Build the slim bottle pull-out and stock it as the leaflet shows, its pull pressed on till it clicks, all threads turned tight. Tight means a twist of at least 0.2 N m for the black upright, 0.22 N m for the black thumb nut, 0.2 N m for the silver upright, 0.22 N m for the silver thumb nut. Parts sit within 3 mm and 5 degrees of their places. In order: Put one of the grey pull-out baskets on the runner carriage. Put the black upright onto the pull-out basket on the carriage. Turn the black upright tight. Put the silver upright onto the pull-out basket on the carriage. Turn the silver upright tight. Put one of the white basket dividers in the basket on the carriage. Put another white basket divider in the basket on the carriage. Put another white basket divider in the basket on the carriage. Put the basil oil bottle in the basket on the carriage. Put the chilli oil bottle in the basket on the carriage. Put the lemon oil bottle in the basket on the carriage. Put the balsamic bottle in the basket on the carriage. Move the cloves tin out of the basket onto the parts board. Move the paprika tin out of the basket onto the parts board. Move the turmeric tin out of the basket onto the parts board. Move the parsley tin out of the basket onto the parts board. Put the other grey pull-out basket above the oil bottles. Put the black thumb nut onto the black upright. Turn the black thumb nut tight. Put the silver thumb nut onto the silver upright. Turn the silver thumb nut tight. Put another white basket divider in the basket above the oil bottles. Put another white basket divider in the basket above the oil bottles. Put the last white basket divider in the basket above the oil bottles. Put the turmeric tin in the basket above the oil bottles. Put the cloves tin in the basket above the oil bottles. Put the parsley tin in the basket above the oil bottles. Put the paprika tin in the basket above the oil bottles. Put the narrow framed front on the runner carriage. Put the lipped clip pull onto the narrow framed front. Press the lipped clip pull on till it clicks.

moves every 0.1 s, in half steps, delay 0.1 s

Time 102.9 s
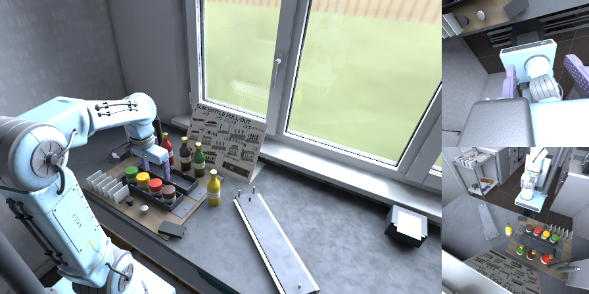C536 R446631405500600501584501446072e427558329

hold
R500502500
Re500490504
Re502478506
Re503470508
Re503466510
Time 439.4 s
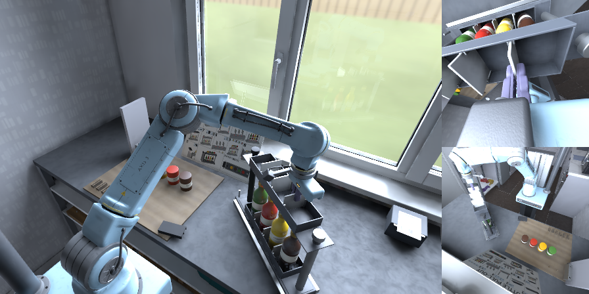C536 R557640385501600500532500405007e476580400

hold
R500498502
R500484504
R498466506e494492498
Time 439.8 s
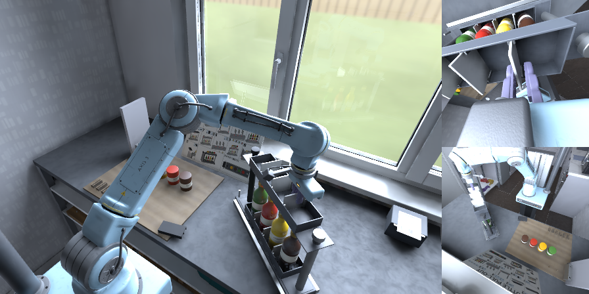C536 R556639385501600500532500405014e476580400

R489444511500496500500e485482493
R476432520500492500500e469470487
R446458542500484500500e442466501
R418498566500474500500e416470519
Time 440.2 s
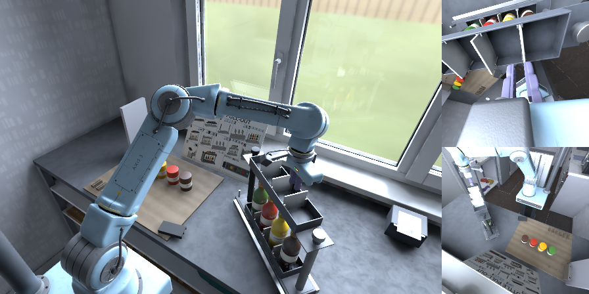C536 R552627389501600500536500407014e472575398

R405522579500470502500e408476527
R404530577500470502500e410480523
R406540573500470500500e414486521
R408548573500472500500e420494520
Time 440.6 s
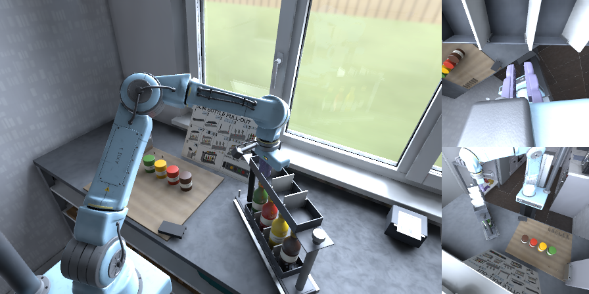C536 R532632405501600500556500417014e453570403

R412548571500472502500e426500518
R412550571500472502500e430504516
R410552571500472500500e432506517
R412550569500472500500e434508517
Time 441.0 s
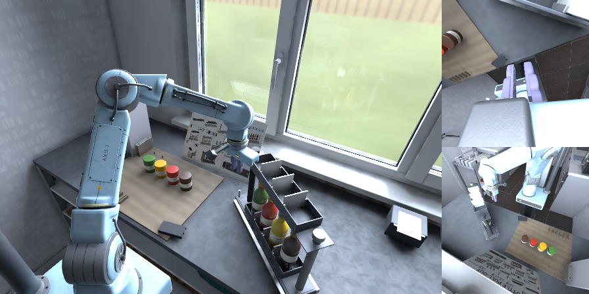C536 R514642419500600500571500429014e436569407

R410550571500472500500e436512517
R412550571500472500500e441516515
R412550571500472500500e445520516
R412552571500472500500e447522516
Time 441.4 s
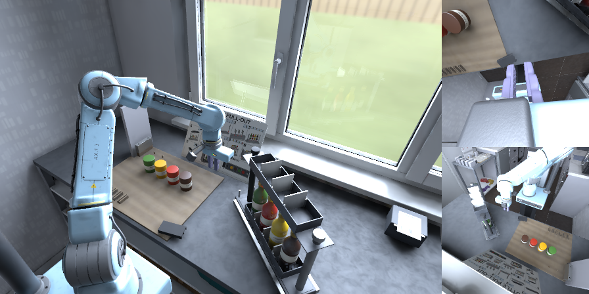C536 R492654437500600500586500448014e422572411

R412550571500472502500e448526518
R412550569500472502500e450528518
R412550571500472500500e450532518
R412550571502474500500e452534518
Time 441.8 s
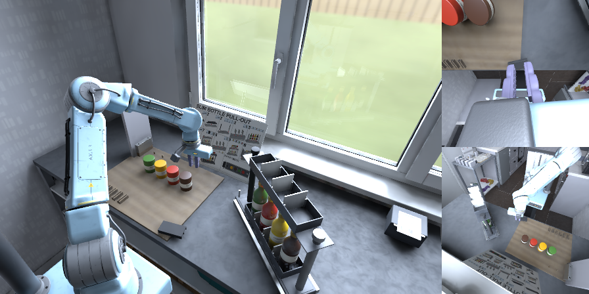C536 R472666453500600500595500468014e410578415

R412550571502472500500e456538519
R412552571500472500500e458540519
R412552573500472500500e460544521
R414550571500472500500e464546521
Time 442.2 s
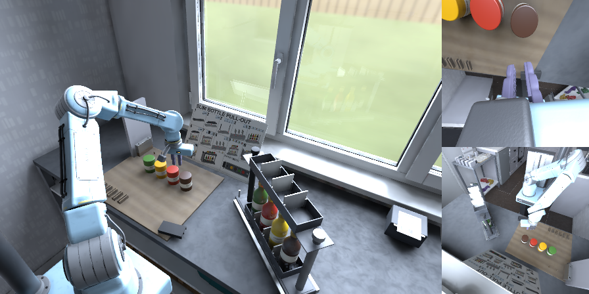C536 R452677468500600500599500489014e400586419

R412550571500472500500e466550521
R414548571502474500500e470554522
R418546568502476500500e474554520
R427542558502478500500e480550518
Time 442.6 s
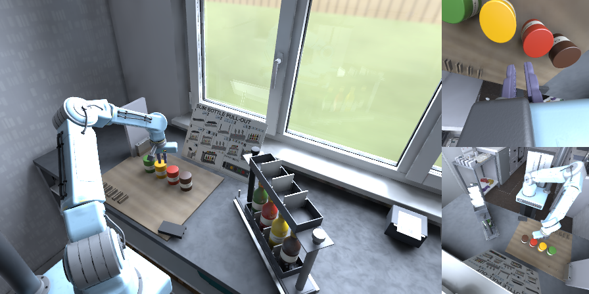C536 R435687482500600500600500508014e393598424

R444532546502482502500e487540515
R463520531500488500500
R483510517500494500500
hold
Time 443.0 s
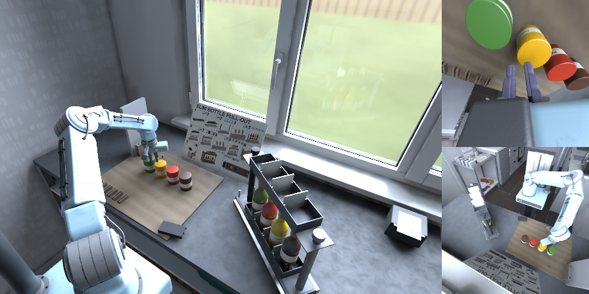C536 R422694492500600500598500521014e389607427

hold
hold
hold
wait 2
R500500500500500500540
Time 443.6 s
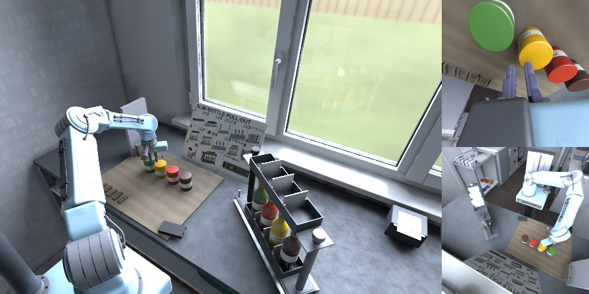C536 R422695493499600500598501522014e389607427

R500500500500500500540
R500500500500500500540
R500500500500500500540
R500500500500500500534
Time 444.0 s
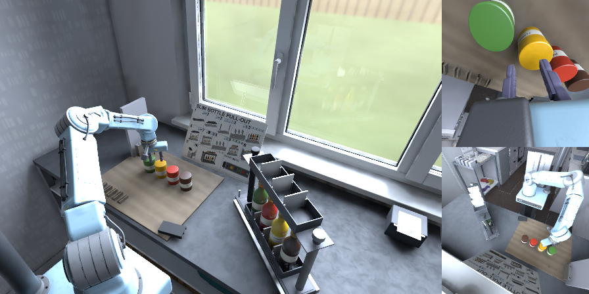C536 R422695493499600500598501522044e389607427

hold
hold
hold
R500510500
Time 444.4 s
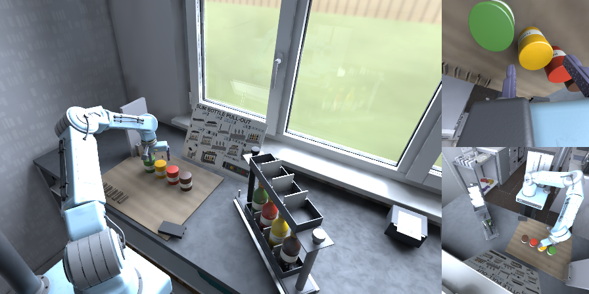C536 R422695493499600500598501522071e389607427

R500528498
R500540500
R502538500
R506530500
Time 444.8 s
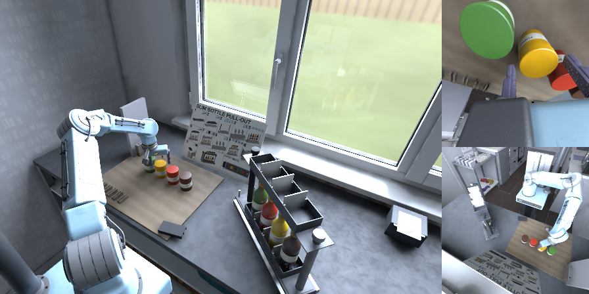C536 R421701493499600500598501522071e389610429

R508518501
R508508503
hold
hold
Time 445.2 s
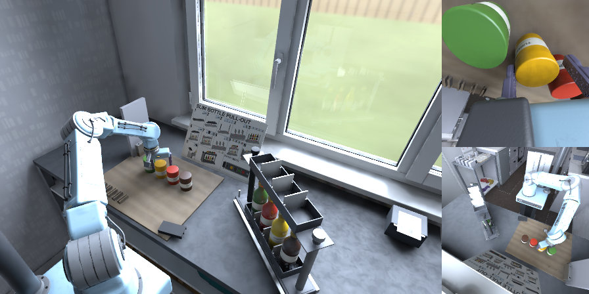C536 R423705493499600500598501522071e391613430

hold
R500500500500500500482
hold
hold
hold
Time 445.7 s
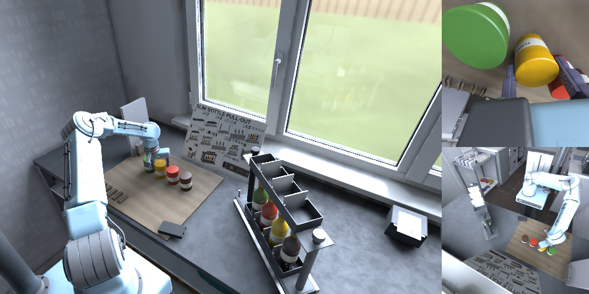C536 R423705493499600500598501522056e391613430

R500492500
R500474498
R500450498500500500496
R502428498e497460482
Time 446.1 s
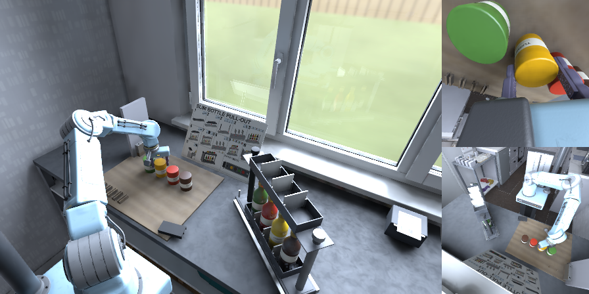C536 R423701493499600500598501522056e391611430

R510410495e502450478
R523394488e512436473
R546398474500498500500e522430470
R570418457
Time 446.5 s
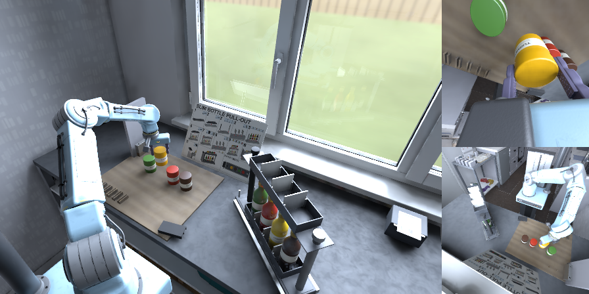C536 R427680491499600500597501522055e392600425

R586436449500498500500
R593442445
R593442443498496500500e546450476
R593442443e546454476
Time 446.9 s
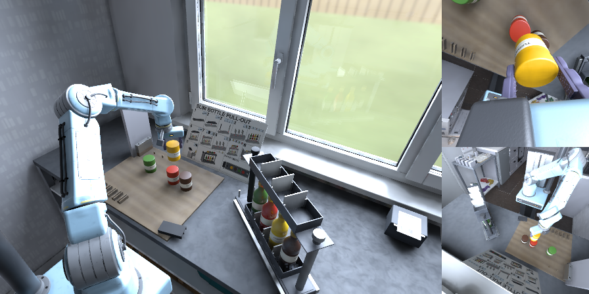C536 R446665480499600501597501524055e401585418

R593444445500498500500e550456474
R593444445500498500500e552458472
R593444445500496500500e552462472
R595444443
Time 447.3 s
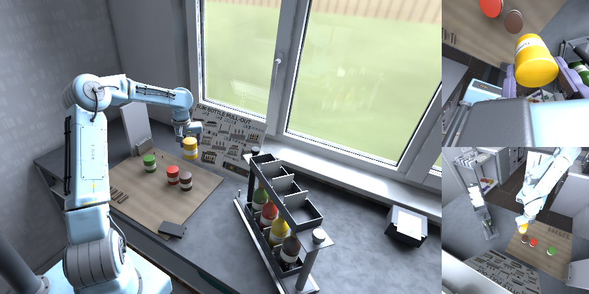C536 R467653467499600500597501526055e412575413

R593444443500498500500
R591444445500498498500
R593442445500498498500e554480476
R593444447500496500500e554486482
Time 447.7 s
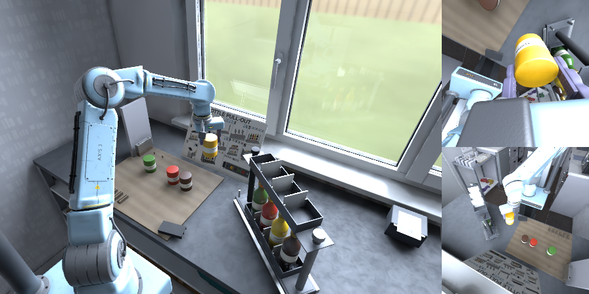C536 R485642456500600501596500527055e425568406

R595444445e558488481
R597442444500498500500e562490479
R595448443500498500500e564494481
R597454444500498498500e566500483
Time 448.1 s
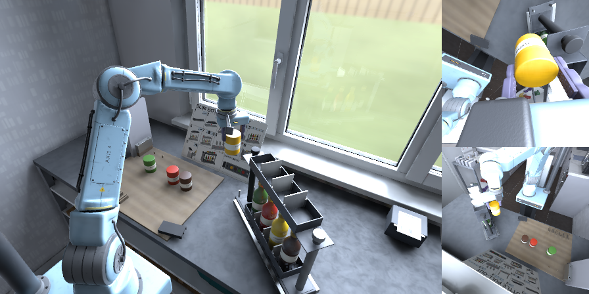C536 R509628443500600500596500530055e438565402

R595460443500498498500e565506485
R589466447500498500500e567510487
R574474456500498500500e557510491
R553484470
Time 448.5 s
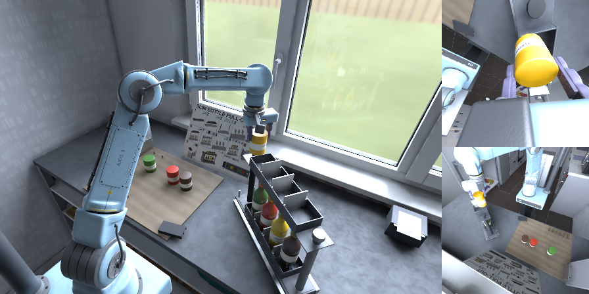C536 R529619431500600500595500531055e452566398

R532490482
R513496493
hold
R498498500500498500500
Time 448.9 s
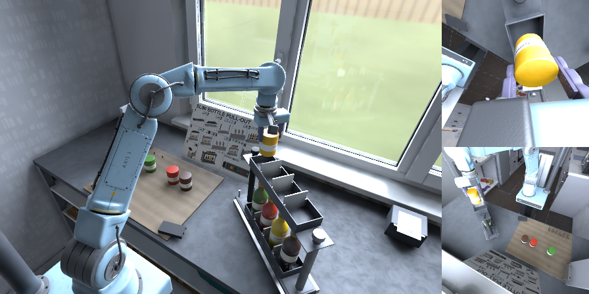C536 R535618427500600500595500531055e459567397

hold
hold
hold
hold
R500518502
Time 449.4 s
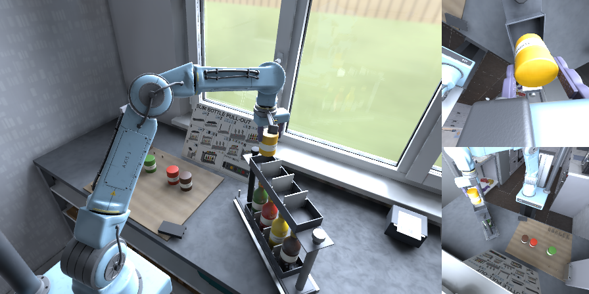C536 R535618427500600500595500532055e459567397

R500538502
R500556502
R500564500
R500560500e496514520
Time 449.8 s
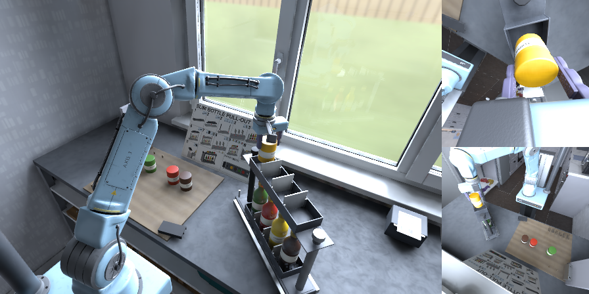C536 R535627427500600500595500532055e459568398

R500548500
R498532500
R500520498
R500510500
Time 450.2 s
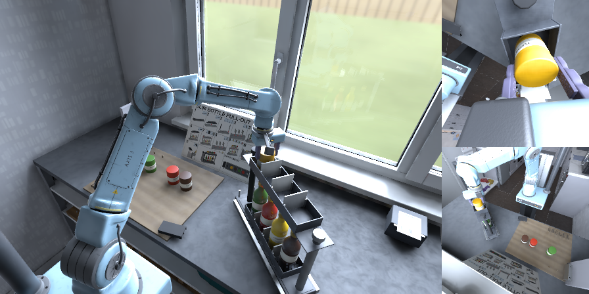C536 R535637427500600500595500532055e458571402

hold
hold
R500502500500500500512
hold
hold
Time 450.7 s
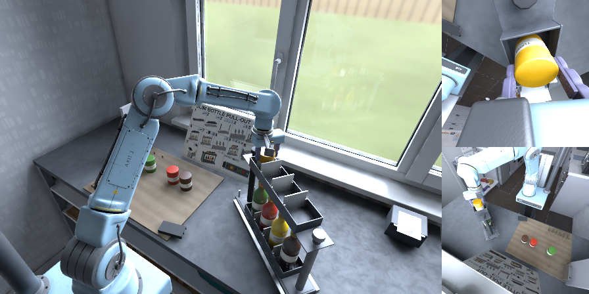C536 R535637427500600500595500532056e458571402

hold
R498490500
R496472500
R488452503
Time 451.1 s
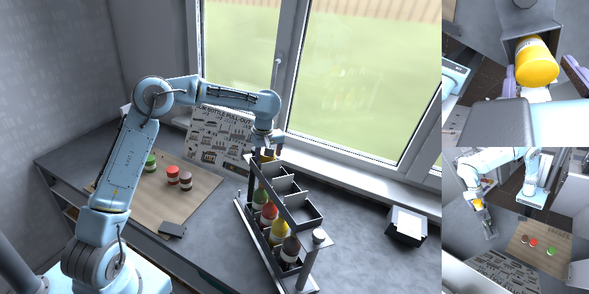C536 R535637427500600500595500532068e458571402

R475434514500502500500
R449452530e460482495
R420498546500502500500e439486509
R405542553500504500500e430494516
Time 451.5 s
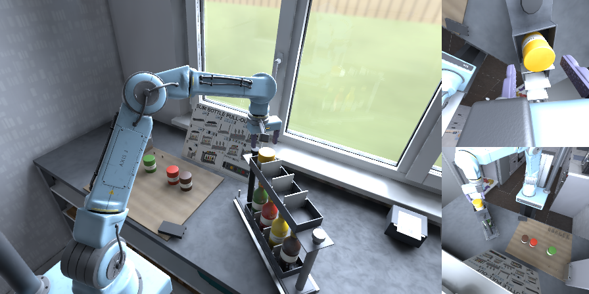C536 R528625430500600501595499531068e453567399

R410566549500504500500e438502523
R416578547e444510528
R418584548500502500500e447516532
R418584546500504500500e449522534
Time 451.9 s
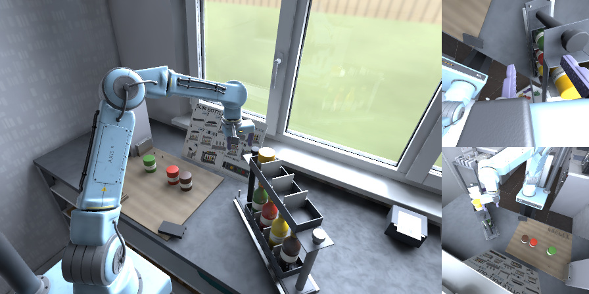C536 R509638442500600501596500529068e439567404

R420582544500504500500
R420584546500504500500
R420582546
R422582544500502500500e451540538
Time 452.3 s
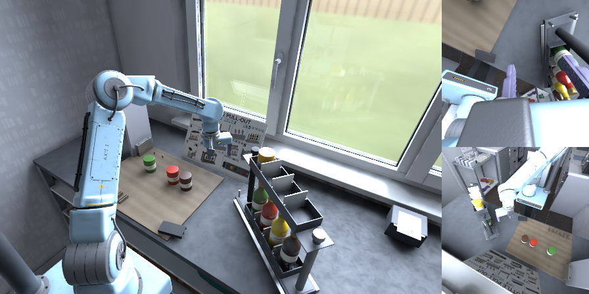C536 R491657452500600501597500526068e428572411

R420582544500504500500e449546540
R420582546500504500500e451548536
R420582546e451552534
R424580544500502500500e453554532
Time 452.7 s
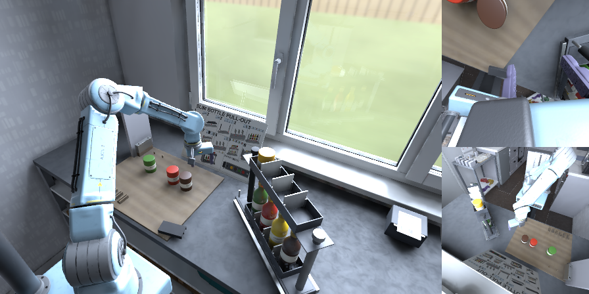C536 R473675462500600500597500524068e417582419

R431574541500504500500e458552529
R443560532e466542521
R458542523e475532514
R475524514502502500500
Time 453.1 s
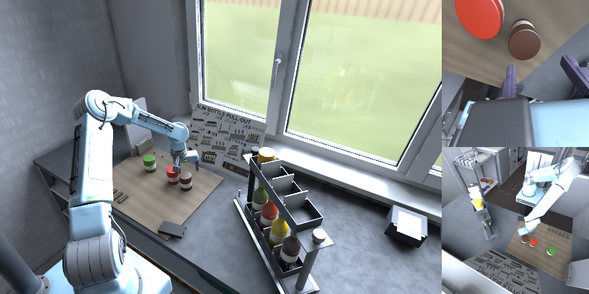C536 R457692470500600500598500522068e408593426

R489510507
R500502500500500500500
hold
hold
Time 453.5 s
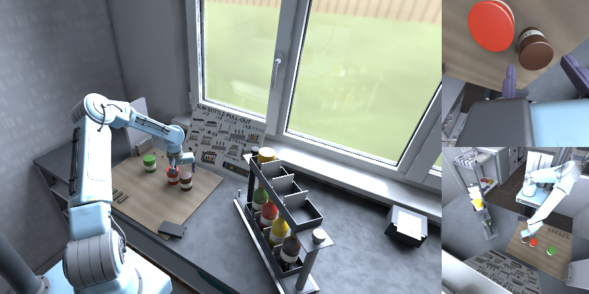C536 R454695472500600501598500521068e406596427

hold
R500500500
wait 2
R500518500500500500504
R500536500
R502542500
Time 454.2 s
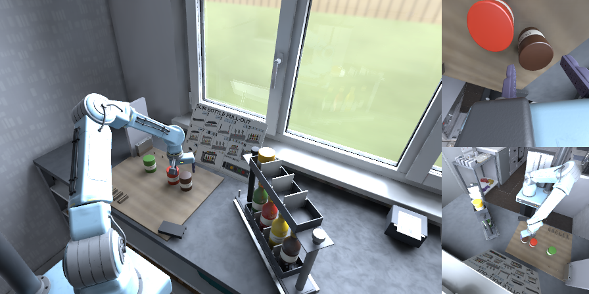C536 R454696472500600501598500522068e406597427

R504534500
R506522500
R508512503
R506506502
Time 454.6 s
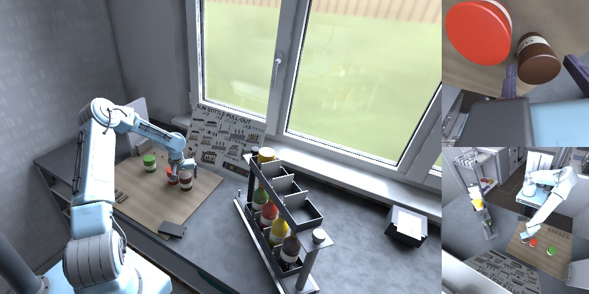C536 R455704472500600501598500522072e408601430

hold
hold
hold
R500500500500500500482
hold
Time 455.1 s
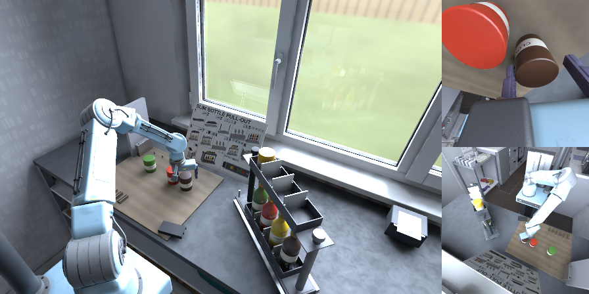C536 R456705473500600501598500522072e408602431

hold
hold
R500500500500500500495
hold
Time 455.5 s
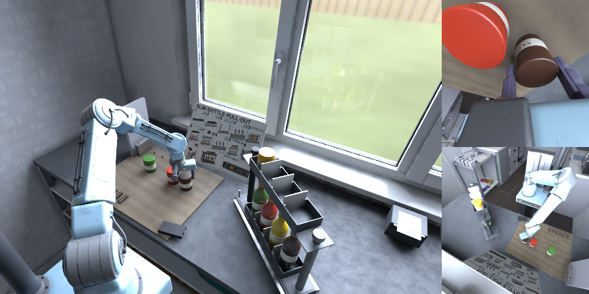C536 R456705473500600501598500522056e408602431

hold
hold
R500490498
R502472498e493484491
R511446491e497468484
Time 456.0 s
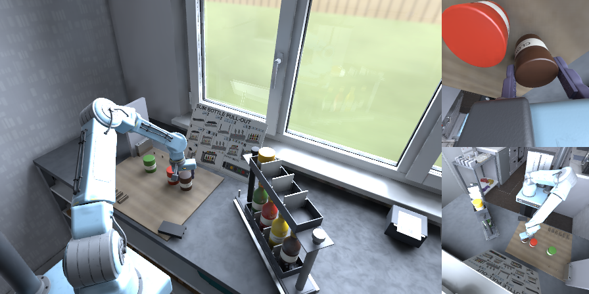C536 R456703473499600501598500521055e408601430

R524424480e508448473
R543410467500498500500e523436466
R560406457e533432461
R568404449500498500500e540432457
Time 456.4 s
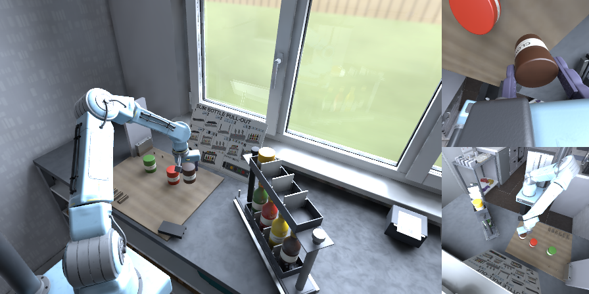C536 R463686467500600501597500522055e410591425

R570402447500496500500e540436455
R570402447e540442455
R570404449498496500500e540446453
R572402448e542450451
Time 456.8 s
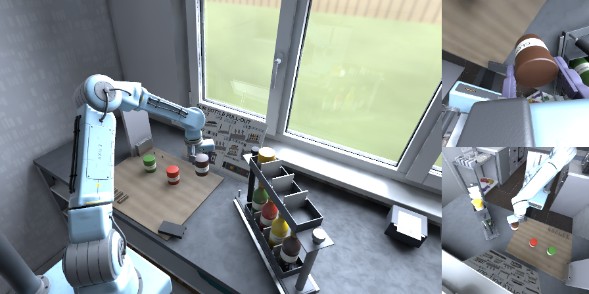C536 R478664456500600501597500524055e419576415

R570404447500498500500e540454451
R568404449500498500500e540460453
R570402447500496500500e542464453
R572402448e542470457
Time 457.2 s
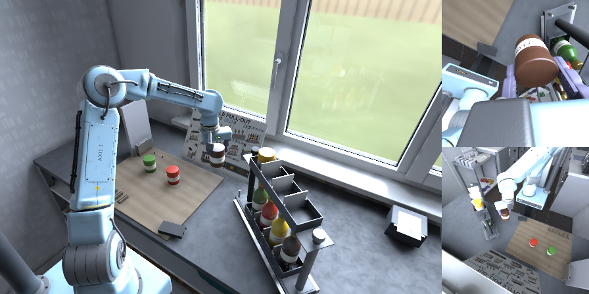C536 R494643444500600500596500526055e428566404

R572402450500498500500
R572404448500498500500
R575412444500496500500
R583430438e556498480
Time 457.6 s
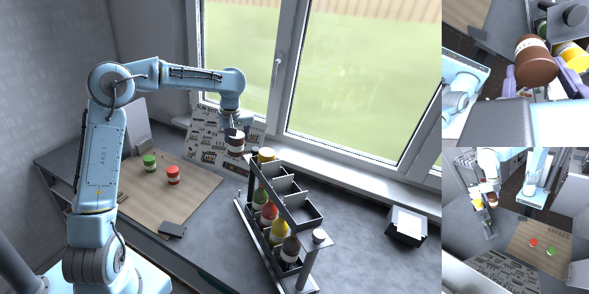C536 R510621432500600501596500528055e437560394

R596458431500498500500e565508491
R598484428500496500500e571514494
R594500429500496500500
R575514444
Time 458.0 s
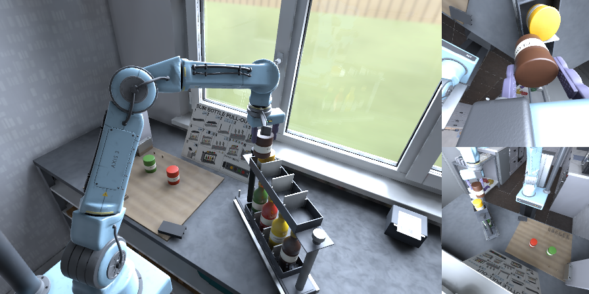C536 R531613417500600500595500531055e452561391

R551526464500498498500
R526524480
R509512493
hold
